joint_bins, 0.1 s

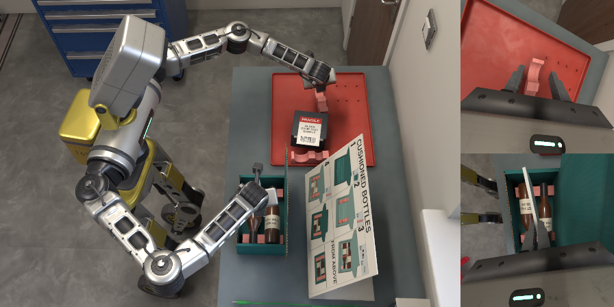R joints 97 39 -99 101 -76 66 -51, 450 -77 173, 1 35 -94, 94 32 13, 5. L joints 83 43 -98 56 -116 84 127, 557 472 87, 1 49 -87, 94 29 17, 50. Torso joints 445. Base. Camera 587 -654 1438, -18 49 -85, 97 23 -7

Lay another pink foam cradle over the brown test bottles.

127 127 127 120 134 133 132 9 128 128 128 128 128 128 128 116 128 128 128 128
